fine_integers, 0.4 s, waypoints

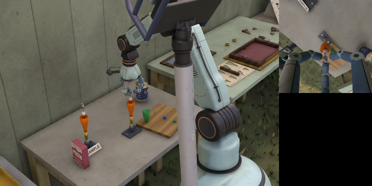R 473 -14 222, 0 0 -100, 43 -90 0, 22, tips 0 -18 132, 17 10 133, -16 10 132. Base. Camera -665 917 1119, 65 -56 -52, -66 -75 -2
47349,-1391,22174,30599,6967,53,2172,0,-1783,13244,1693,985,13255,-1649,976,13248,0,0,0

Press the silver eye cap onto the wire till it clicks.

47364,-1375,22236,30596,6965,48,824,0,-1157,13241,1061,556,13254,-1014,567,13247,-12,-1,0
